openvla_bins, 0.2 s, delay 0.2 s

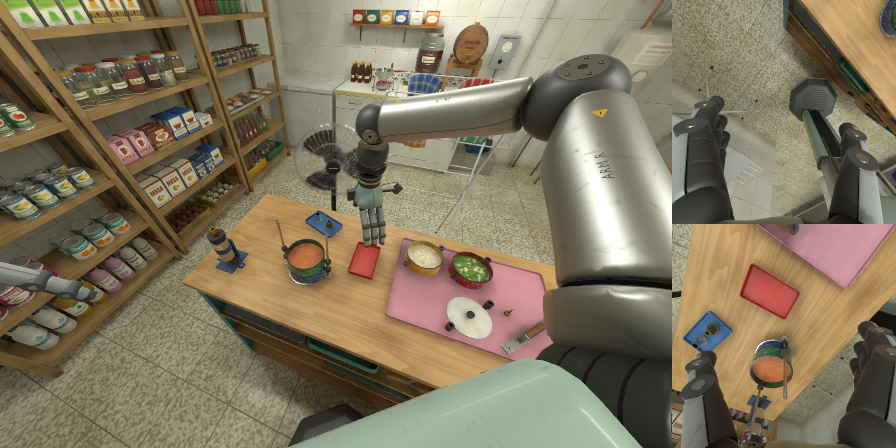R 87 -6 690, 1 70 71, 24 69 -68, 126, tips 0 -88 138, 23 86 140, 0 86 139, -23 85 140. L -449 118 317, 0 71 71, 96 -20 19, 126, tips 0 76 145, 23 -74 147, 0 -74 147, -23 -74 147. Base. Head -16 45. Camera 755, 0 -70 -71

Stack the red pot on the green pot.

164 139 137 128 119 119 255 128 128 128 128 128 128 128 128 128 128 128 128 128 128 128 128 128 128 255 128 128 128 128 128 128 128 128 128 128 128 128 128 128 128 128 128
